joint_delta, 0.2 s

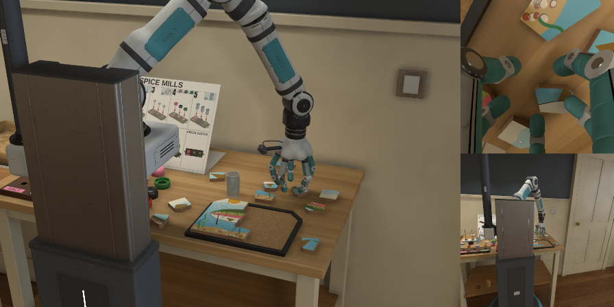R joints 48 40 111 2 31 -34, 389 -356 53, -1 3 -100, 96 -27 -1, 62, tips 0 -39 146, 37 -12 146, 23 31 147, -23 31 147, -37 -12 147. Torso joints 783. Base. Camera -1038 -728 781, 85 34 -40, 37 -93 -1

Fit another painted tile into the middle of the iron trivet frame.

R476532445490513578501i500500500m500500500r499500500l500500500 B500500500
